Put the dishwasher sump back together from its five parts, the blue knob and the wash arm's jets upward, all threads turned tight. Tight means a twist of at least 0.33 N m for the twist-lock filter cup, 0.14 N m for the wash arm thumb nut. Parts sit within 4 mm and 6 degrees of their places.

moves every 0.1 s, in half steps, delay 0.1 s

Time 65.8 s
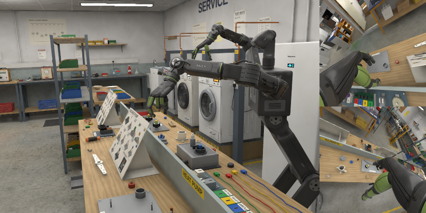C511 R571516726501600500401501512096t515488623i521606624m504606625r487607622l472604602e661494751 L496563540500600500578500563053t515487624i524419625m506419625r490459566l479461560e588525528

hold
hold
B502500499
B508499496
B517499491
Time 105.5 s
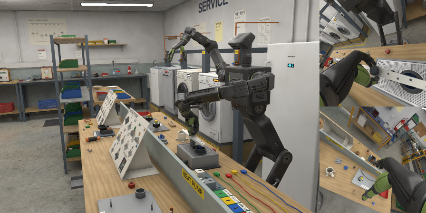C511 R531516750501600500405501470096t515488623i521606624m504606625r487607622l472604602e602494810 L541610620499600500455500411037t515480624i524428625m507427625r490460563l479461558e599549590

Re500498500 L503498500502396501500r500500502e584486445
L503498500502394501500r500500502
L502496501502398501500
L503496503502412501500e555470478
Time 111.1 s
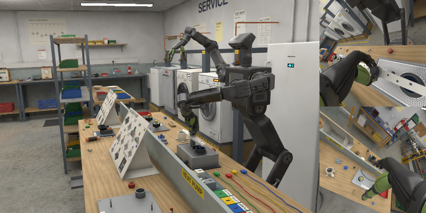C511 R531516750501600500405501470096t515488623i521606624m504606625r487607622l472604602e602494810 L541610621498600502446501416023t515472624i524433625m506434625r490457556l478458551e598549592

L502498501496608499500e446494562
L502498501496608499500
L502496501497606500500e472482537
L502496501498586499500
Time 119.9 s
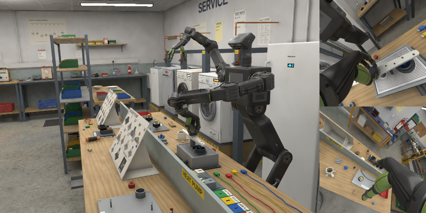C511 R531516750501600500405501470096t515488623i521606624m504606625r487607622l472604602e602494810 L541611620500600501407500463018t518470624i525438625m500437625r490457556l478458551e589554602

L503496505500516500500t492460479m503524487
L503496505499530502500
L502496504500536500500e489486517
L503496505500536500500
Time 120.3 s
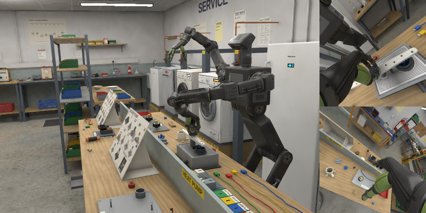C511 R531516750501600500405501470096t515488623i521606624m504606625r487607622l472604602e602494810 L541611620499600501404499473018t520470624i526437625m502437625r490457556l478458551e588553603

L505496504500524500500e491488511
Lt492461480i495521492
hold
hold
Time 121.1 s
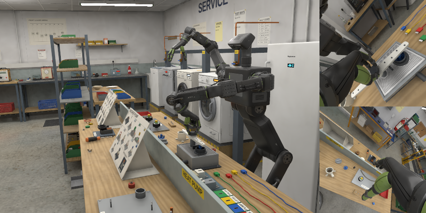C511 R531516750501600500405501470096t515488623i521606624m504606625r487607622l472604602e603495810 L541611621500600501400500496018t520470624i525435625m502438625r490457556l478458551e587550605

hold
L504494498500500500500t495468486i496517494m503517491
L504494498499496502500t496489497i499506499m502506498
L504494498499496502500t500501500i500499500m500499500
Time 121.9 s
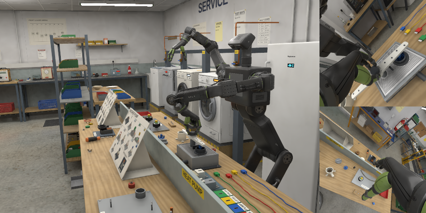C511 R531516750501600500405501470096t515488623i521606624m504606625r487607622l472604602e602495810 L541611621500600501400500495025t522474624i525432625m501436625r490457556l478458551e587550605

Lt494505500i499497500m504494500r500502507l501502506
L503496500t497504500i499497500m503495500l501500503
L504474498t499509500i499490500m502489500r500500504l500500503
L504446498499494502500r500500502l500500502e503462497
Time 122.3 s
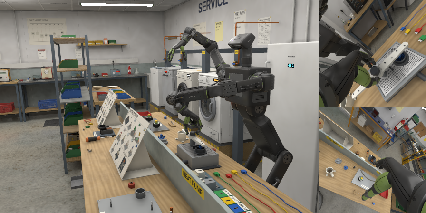C511 R531516750501600500405501470096t515488623i521606624m504606625r487607622l472604602e602495810 L541610621500600501400500495041t516482624i524426626m505426625r490459562l478460556e587550605

L503420500500472503500r500500502e508436494
L504402498502448501500e515434489
L514402493500432500500r500500502l501500501e527448473
L527414489500428500500e547460453
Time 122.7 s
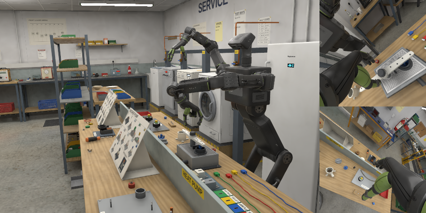C511 R531516750501600500405501470096t515488623i521606624m504606625r487607622l472604602e602494810 L542595621499600500403499476059t515490624i523416626m506416625r490459565l478460558e589539603

L548438483503430500500e569472433
L563462477503434500500e584484424
L562484479501448498500e579496436
L550494484501466498500e563500456
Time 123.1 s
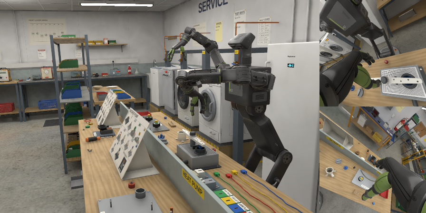C511 R531516750501600500405501470096t515488623i521606624m504606625r487607622l472604602e602494810 L550581617499600500428499431060t515491624i523416626m506416625r490459566l479460559e603532590

L528500492500482500500
hold
hold
hold
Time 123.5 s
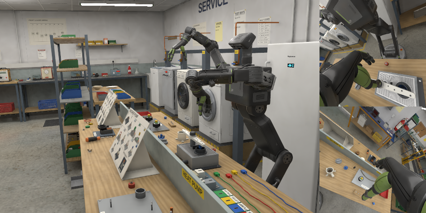C511 R531516750501600500405501470096t515488623i521606624m504606625r487607622l472604602e602494810 L557581615499600500440499420060t515491624i523416626m506416625r490459566l479460559e612532583

hold
hold
hold
hold
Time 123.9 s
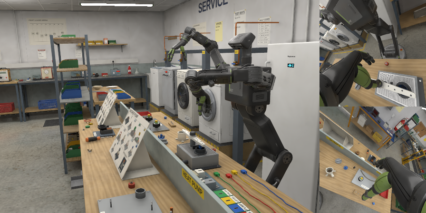C511 R531516750501600500405501470096t515488623i521606624m504606625r487607622l472604602e602494810 L557581615499600500440499420060t515491624i523416626m506416625r490459566l479460559e612532583

hold
hold
hold
hold
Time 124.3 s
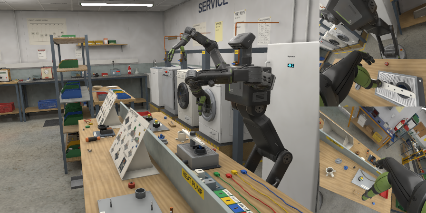C511 R531516750501600500405501470096t515488623i521606624m504606625r487607622l472604602e602494810 L557581615499600500440499420060t515491624i523416626m506416625r490459566l479460559e612532583

hold
hold
hold
hold
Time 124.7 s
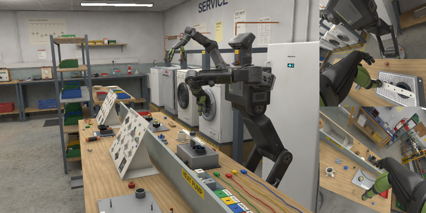C511 R531516750501600500405501470096t515488623i521606624m504606625r487607622l472604602e602494810 L557581615499600500440499420060t515491624i523416626m506416625r490459566l479460559e612532583

done
